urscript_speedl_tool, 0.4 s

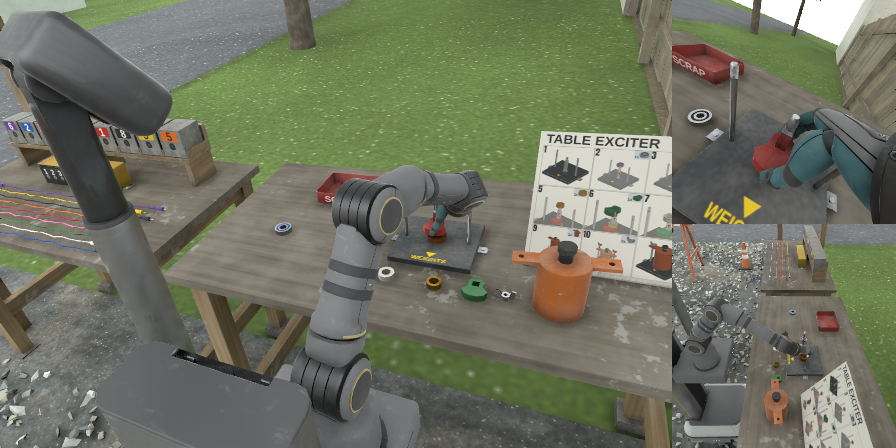R 161 642 943, -39 90 17, 42 0 91, 49, tips 12 8 104, 20 70 105, 6 70 105. Base. Camera 1532, -7 54 84, 99 13 0

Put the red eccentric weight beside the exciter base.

speedl(in_tool([0.055, 0.001, -0.118, 0.00, 0.00, 0.00]), a=5)
rq_move(146)
set_thumb([0.000, 0.000, 0.000])
set_index([0.000, 0.000, 0.000])
set_middle([0.000, 0.000, 0.000])
set_base([0.000, 0.000, 0.000])
